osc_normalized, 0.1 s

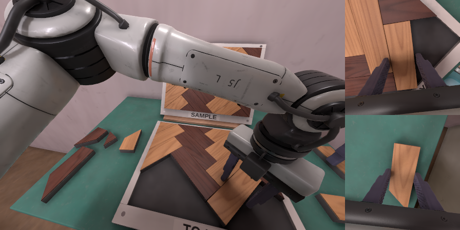R 437 -512 30, 0 0 -100, 5 -100 0, 53. L 302 -139 44, 0 0 -100, -74 -67 0, 61. Base. Camera 156 12 375, 79 11 -60, 14 -99 0

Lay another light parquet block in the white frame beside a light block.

[0.000, 0.000, 0.000, 0.000, 0.000, 0.000, 0.32, 0.000, 0.000, 0.000, 0.000, 0.000, 0.000, -0.07, 0.000, 0.000, 0.000]
